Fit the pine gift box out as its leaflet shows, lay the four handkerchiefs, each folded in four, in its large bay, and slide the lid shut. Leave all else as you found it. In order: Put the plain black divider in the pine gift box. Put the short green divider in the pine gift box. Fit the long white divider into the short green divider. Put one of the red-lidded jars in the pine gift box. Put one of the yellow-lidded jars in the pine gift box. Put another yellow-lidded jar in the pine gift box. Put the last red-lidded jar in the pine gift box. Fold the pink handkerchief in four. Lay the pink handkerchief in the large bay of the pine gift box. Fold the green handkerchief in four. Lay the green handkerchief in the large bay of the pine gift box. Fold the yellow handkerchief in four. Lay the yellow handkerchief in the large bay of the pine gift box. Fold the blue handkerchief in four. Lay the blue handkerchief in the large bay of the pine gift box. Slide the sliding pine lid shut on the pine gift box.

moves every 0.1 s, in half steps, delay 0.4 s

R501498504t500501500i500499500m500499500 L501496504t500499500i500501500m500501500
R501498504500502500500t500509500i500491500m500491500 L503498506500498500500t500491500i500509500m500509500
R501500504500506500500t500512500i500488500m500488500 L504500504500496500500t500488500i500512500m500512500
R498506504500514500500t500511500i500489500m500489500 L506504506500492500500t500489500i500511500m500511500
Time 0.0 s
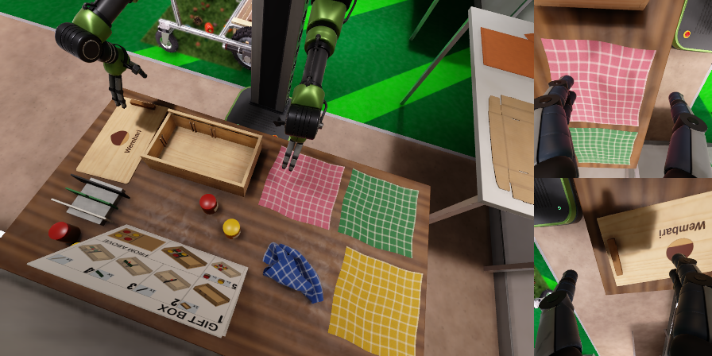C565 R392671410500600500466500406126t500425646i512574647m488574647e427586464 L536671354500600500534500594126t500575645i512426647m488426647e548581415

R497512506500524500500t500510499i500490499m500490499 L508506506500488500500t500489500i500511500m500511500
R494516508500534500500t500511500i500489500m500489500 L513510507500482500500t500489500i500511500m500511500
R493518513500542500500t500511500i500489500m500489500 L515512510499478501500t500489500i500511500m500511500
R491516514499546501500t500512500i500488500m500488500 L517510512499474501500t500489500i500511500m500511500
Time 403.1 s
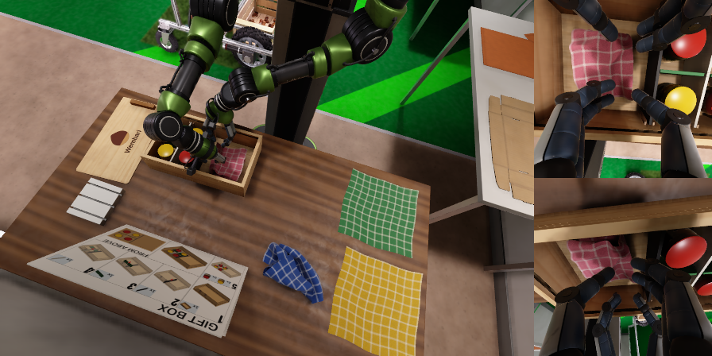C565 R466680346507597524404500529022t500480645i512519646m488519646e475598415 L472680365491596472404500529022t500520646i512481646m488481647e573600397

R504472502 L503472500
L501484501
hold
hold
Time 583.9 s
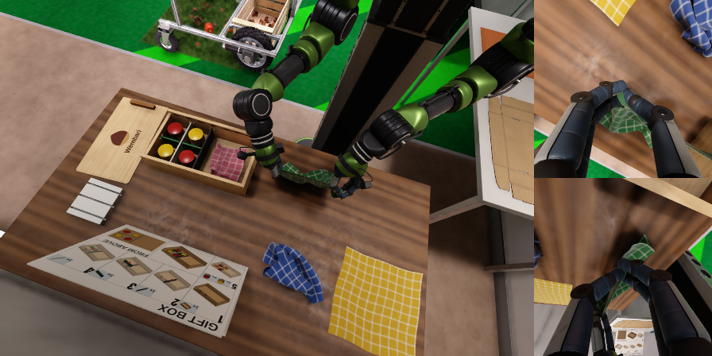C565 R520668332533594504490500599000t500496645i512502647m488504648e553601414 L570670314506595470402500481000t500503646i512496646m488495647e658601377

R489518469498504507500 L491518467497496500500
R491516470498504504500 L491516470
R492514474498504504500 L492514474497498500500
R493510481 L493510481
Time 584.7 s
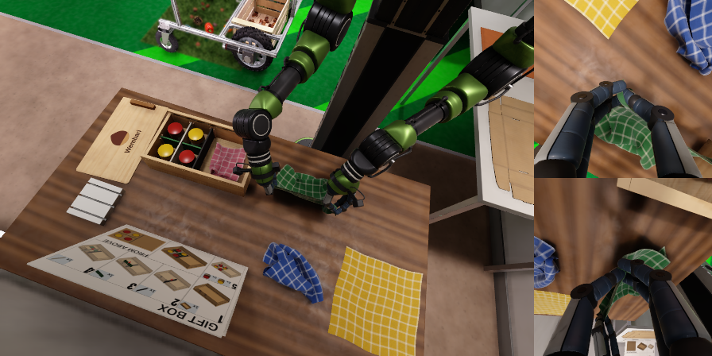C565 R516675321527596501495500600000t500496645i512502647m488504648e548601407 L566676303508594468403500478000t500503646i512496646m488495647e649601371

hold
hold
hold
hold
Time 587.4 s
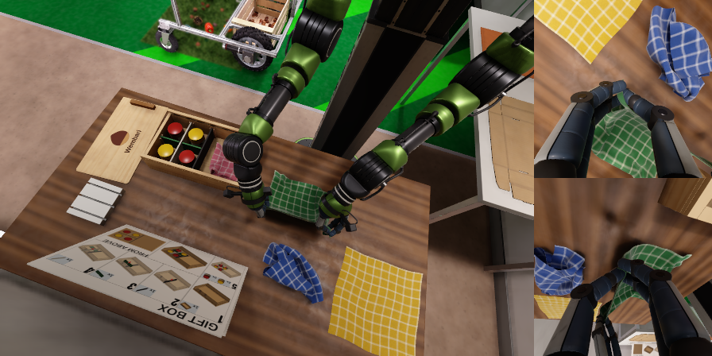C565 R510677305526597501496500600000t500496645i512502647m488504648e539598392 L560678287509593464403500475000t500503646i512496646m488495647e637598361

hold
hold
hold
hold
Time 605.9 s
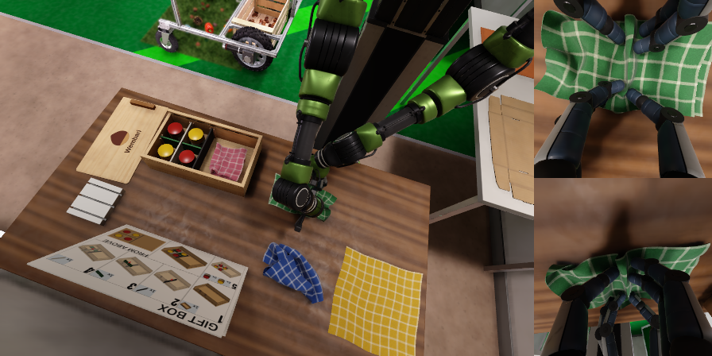C565 R545699312503597525406494533012t500487645i512518647m488514646e542589368 L551699329496596472406505533013t500512646i512494647m488471647e638599368

Rt500506500i500495500m500495500 Lt500497499m500501500
Rt500507499i500495500m500494500 Lt500491496i500510496m500507499
Rt500503499i500494500m500494500 Lt500485492i500515493m500512497
Ri500493499m500493499 Lt500481490i500519491m500515496
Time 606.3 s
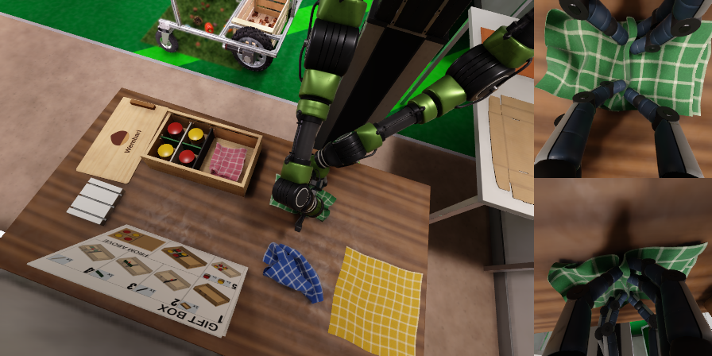C565 R545699312503597525406495533003t500492646i512514647m488510647e542589368 L551699329495596472406505533009t500509647i512495648m488471647e638599368

Rm500492498
Ri500492499 L503502503
R503500503m500496498 L503504503m500505499
hold
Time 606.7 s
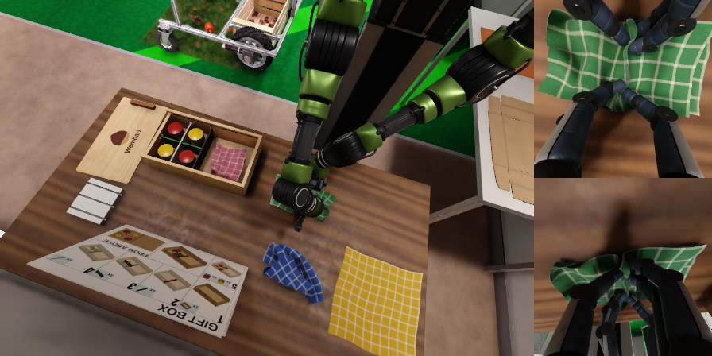C565 R545698312503597525406495533001t500493647i512513648m488508648e542589368 L551699329495596472406505533002t500505645i512495649m488478645e638599368

R504500502t500504498i500492499
R503500500t500505498i500496499 Lt500485492
Rt500512495i500492497m500492497
Rt500518491i500487494m500487494
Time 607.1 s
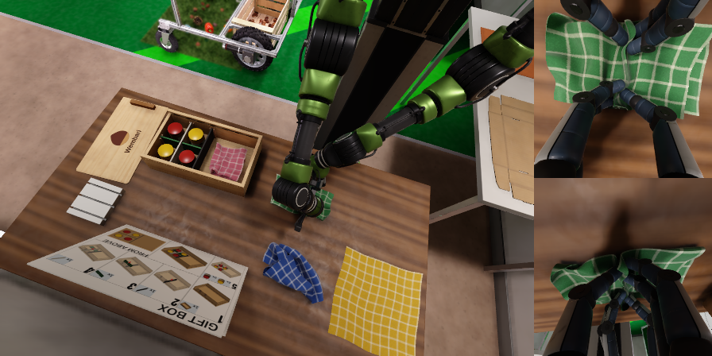C565 R545698312503597525406495533000t500491647i512511648m488506648e542589369 L551699329495596472406505533000t500504644i512494649m488483644e638599368

Rt500522488i500484492m500483492
hold
Rt500520489
hold
hold
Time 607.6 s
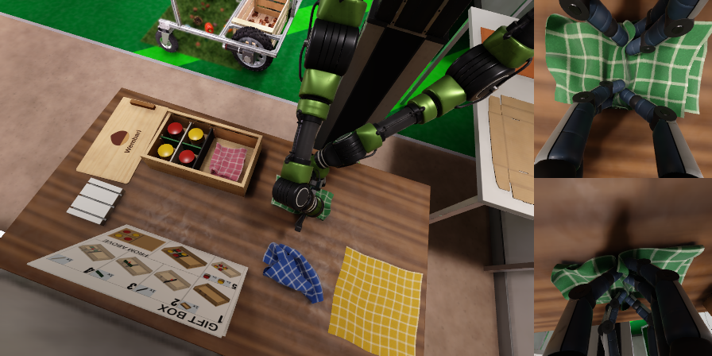C565 R545698312503597525406495533000t500492647i512510648m488506648e542589369 L551699329495596472406505533000t500504644i512494649m488484644e638599368

L503504503
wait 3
R500498500 L504502504
R500494500 L504498504
R500490500497500500500 L504494504501502501500
R500486500 L504488504
R500480500 L504482504m500503499
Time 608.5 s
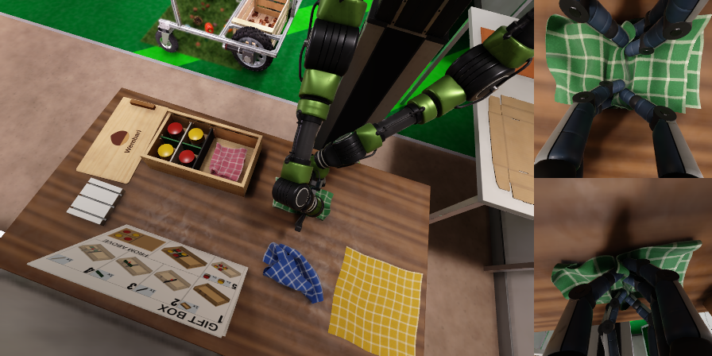C565 R545698312504597526406495533000t500493646i512508647m488505647e542589369 L551699329495596472406505533000t500503644i512494649m488484644e638599368

R501476499 L504478504
R501474499499500499500 L503476503
R501474499 L504476504503500500500t500486493
R500474497 L501476504
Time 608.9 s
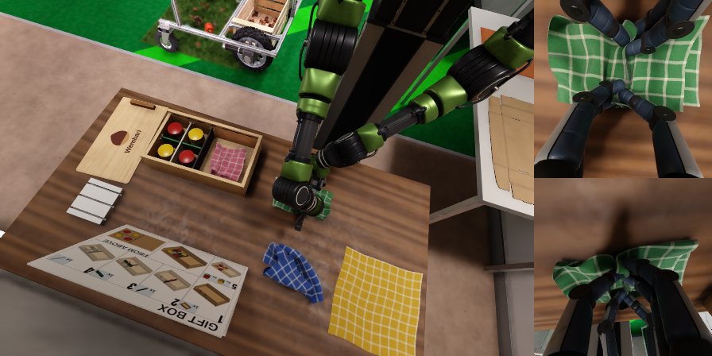C565 R545697312504597525406495533000t500493646i512508647m488505647e543590371 L551698329494596472406504533000t500502644i512494649m488486644e639599368

R500474497497502500500 L501474504
R500472497496502498500 L501472504
R500468500 L504470504
R500464500497500497500 L504466504500500503500
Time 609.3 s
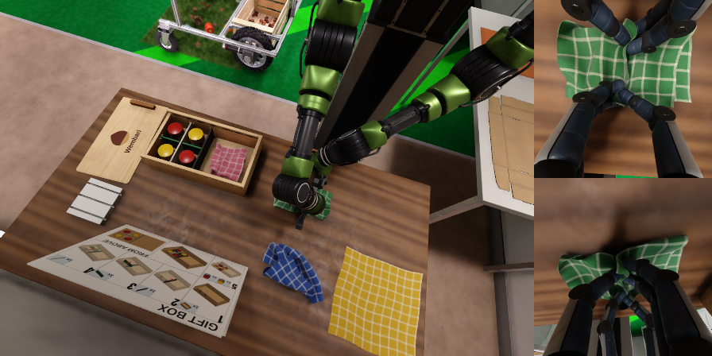C565 R545694312504597525406496533000t500494646i512508646m488505648e543592375 L551694329494596473406503533000t500502644i512494649m488486643e641600369

R500458497 L503462503501502504500
R500456497499500496500 L503458503
R500456497 L503458503
R501458499 L503460503501500501500
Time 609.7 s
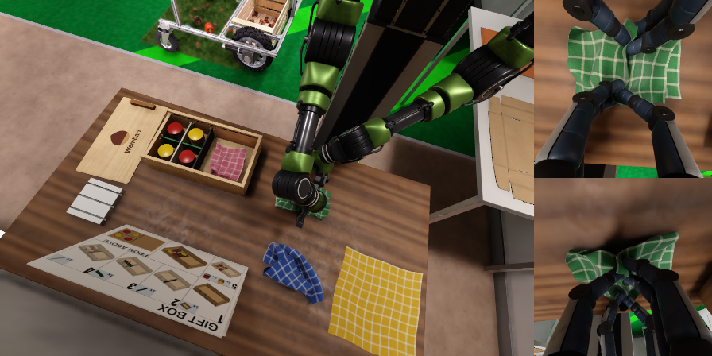C565 R545689312505597523406497533000t500494646i512508646m488505647e544594379 L551690329494596474406503533000t500501644i512493649m488486643e643600370

R501462499499502499500 L503464503501500501500
R501470499 L503472503
R500478500499502499500 L503482503
L500490503
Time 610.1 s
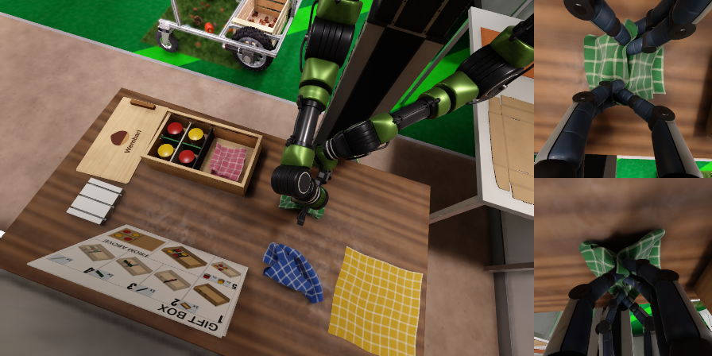C565 R545683312507597523406499533000t500494646i512508646m488505648e545595382 L552683329492596474406501534000t500501644i512493649m488486643e647601372

hold
hold
L503498503
hold
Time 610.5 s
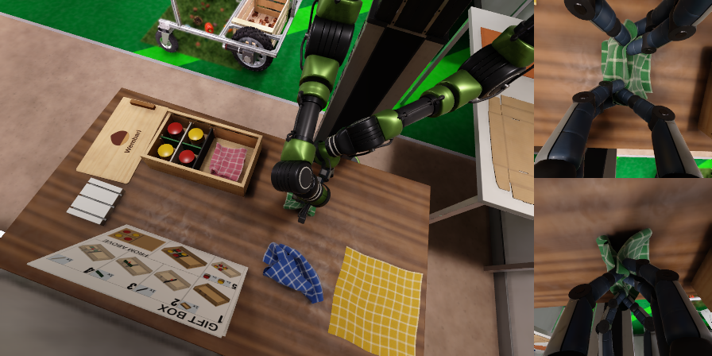C565 R545678312508597522406500534000t500494646i512508646m488505647e545596385 L552679329491596474406500534000t500501644i512493649m488486643e648601372

hold
hold
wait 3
R501494499 L500498503
R501492499 L500494503
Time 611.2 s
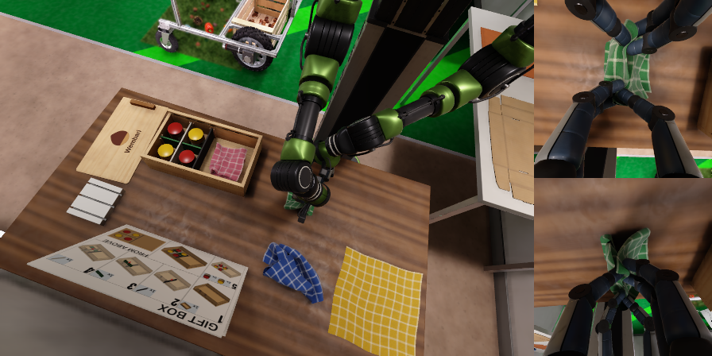C565 R545678312508597522406500534000t500494646i512508646m488505647e545596385 L552678329491596474406500534000t500501644i512493649m488486643e649601372

R501486499 L500486503
R501480499 L501480504
R500474500 L501474504
R501468501 L501470504500500503500
R501466501 L501466504
R501464501 L500466503
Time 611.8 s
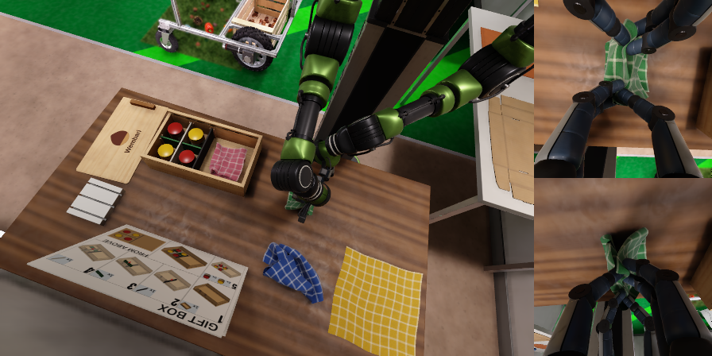C565 R545677312508597522406500534000t500494646i512508646m488505647e545597385 L551677329491596475406500534000t500501644i512493649m488486643e649601372

R501464501 L500464503
R501464501 L500466503
R500464503 L498464504t500488494i500518491m500501500
R500462503 L500462506t500487493i500520490m500502500
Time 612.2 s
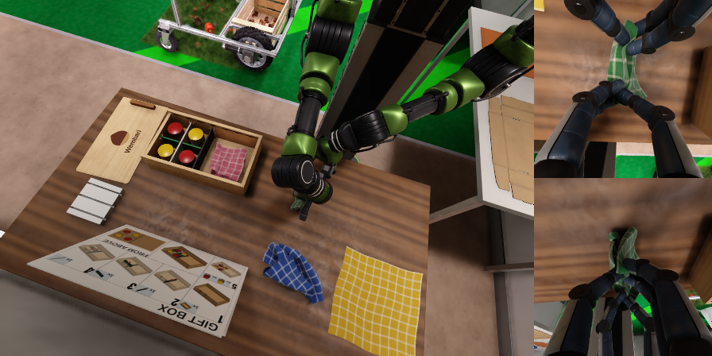C565 R545672312508597522406500534000t500494646i512508646m488505647e546597387 L551673330490596475406499534000t500501644i512493649m488486643e650601373

R498458504 L498458507t500491496i500516493m500498501
R498452507 L498454507t500495498i500513494m500495501
R498450507 L498450507m500496501
R498448507 L497450508
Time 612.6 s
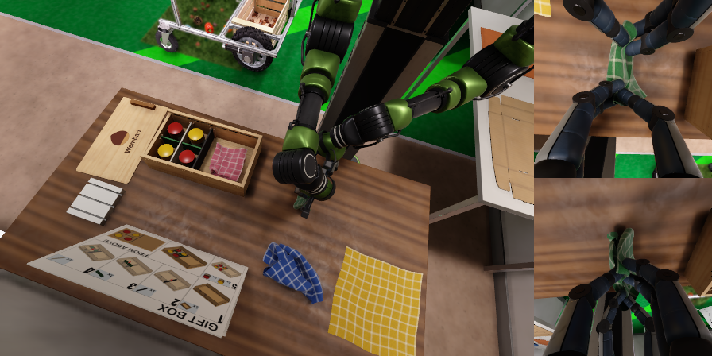C565 R545667313508597522406500534000t500494646i512507646m488505647e546598388 L551667330490596475406499534000t500501644i512493649m488486644e651601374

R497448508 L497448508
R497448508 L497448508
R497448508 L498450510
R498450510 L498450510
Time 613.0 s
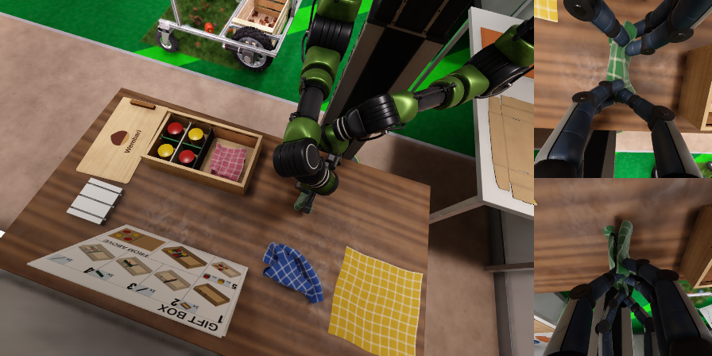C565 R544659313508597522406500534000t500494646i512507646m488505647e546598390 L551659331490596475406499534000t500501644i512493650m488482645e652601374

R497454508 L498454510
R497460508 L500460508
R500470506 L498470507
R501480504 L500480506
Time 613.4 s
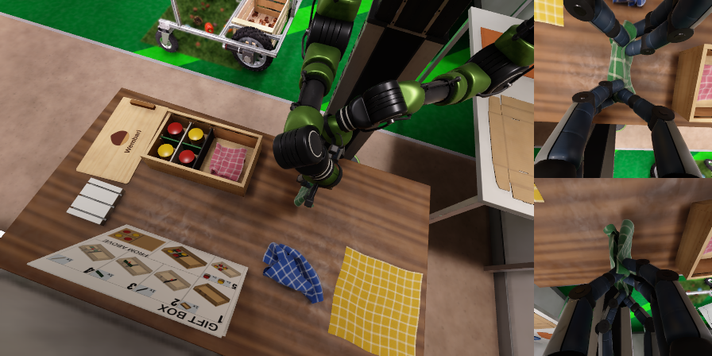C565 R543651315508597522406500534000t500494646i512507646m488505647e547598391 L550651332490596475406499534000t500501644i512493650m488482645e652601374

R501488501 L500488503
Rt500514493i500490496m500488494
Rt500510496i500494498m500491496
R501498501
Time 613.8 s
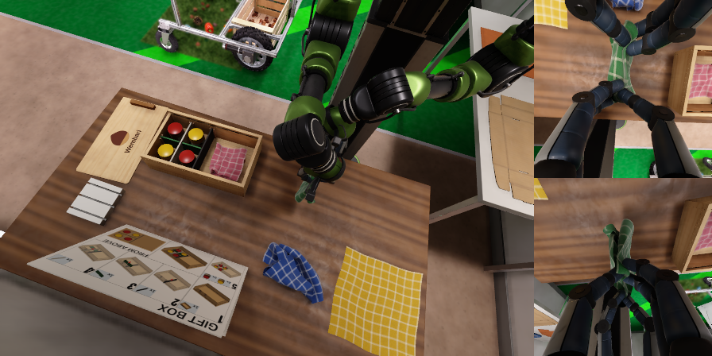C565 R543645316508597522406500534000t500494646i512507646m488505647e547599392 L549645333490596474406499534000t500501644i512493650m488482645e651601374

hold
hold
Ri500493497
hold
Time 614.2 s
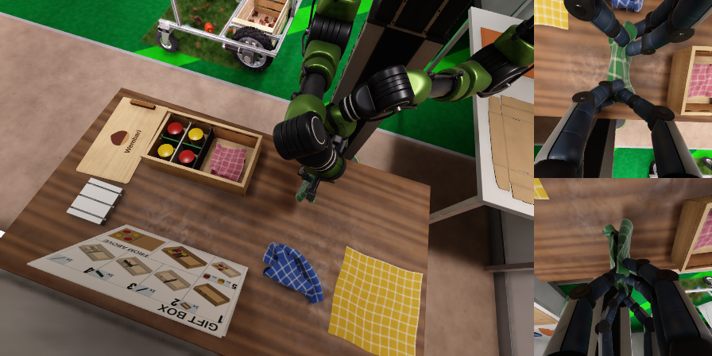C565 R543644316508597522406500534000t500493646i512508647m488506648e547599392 L549644333490596475406499534000t500501644i512493650m488482645e651601374

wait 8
Rt500511495i500492497m500490496
hold
hold
Lt500497498i500511494m500499500
Lt500508501i500499497m500497501
Lt500520502i500486498m500494502
Lt500523502i500484498m500494502
Lt500519501i500483499m500495501
Lt500509500i500491499
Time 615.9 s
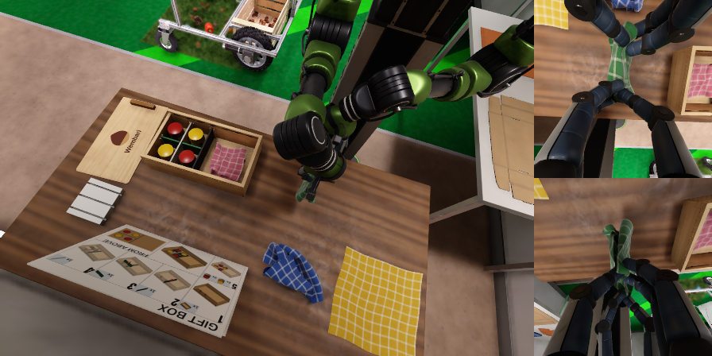C565 R543644316508597522406500534000t500494646i512508647m488506648e547599392 L549644333490596475406499534000t500502644i512493649m488482645e651601374

hold
hold
hold
hold
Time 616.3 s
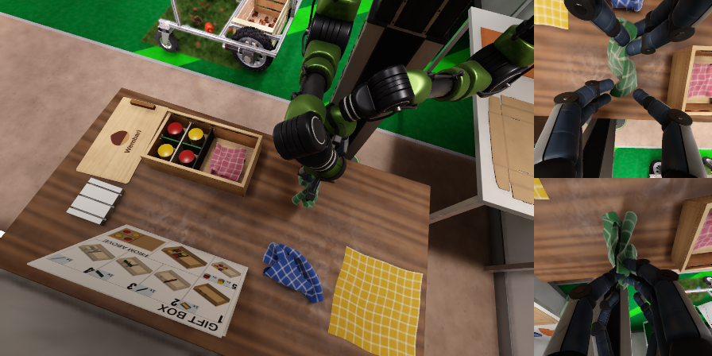C565 R543644316508597522406500534000t500494646i512508647m488506648e547599392 L549644333490596475406499534031t500525646i512477647m488476647e651601374

hold
hold
L501500501497500500500
L501502501
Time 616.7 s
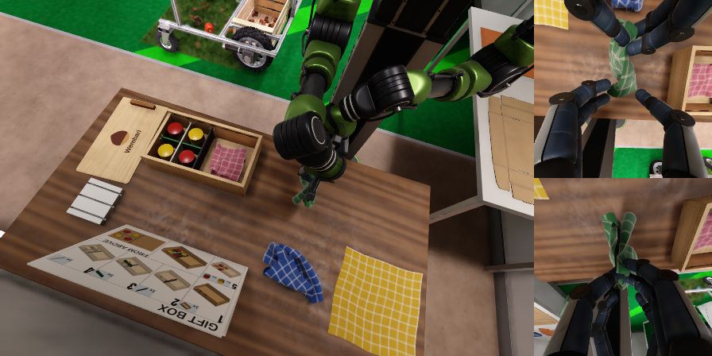C565 R543644316508597522406500534000t500494646i512508647m488506648e547599392 L549644333490596475406499534034t500526646i512475646m488475647e651601374

L501508501494500503500
L501512501491502503500
L501516501487502504500
L501518501484500504500
